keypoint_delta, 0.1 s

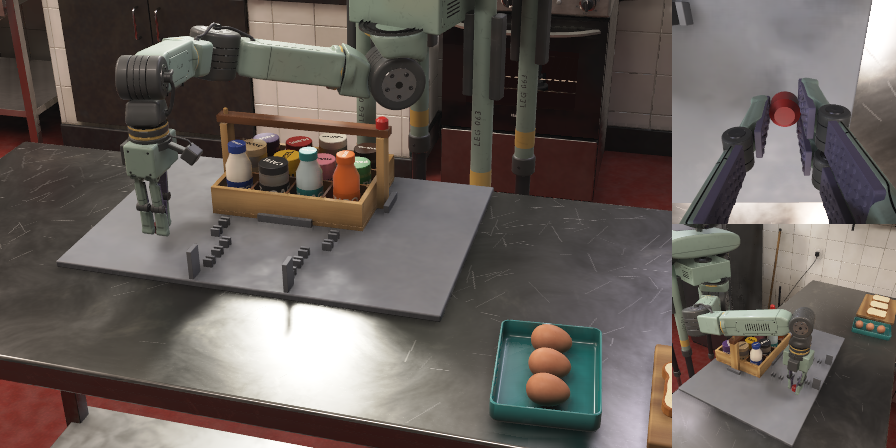R -314 784 1512, 0 100 -1, -30 -1 -95, 20. Base. Camera 1738, -1 47 88, 100 3 0

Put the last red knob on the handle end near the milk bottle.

R513468534498501491504501509 B500500500
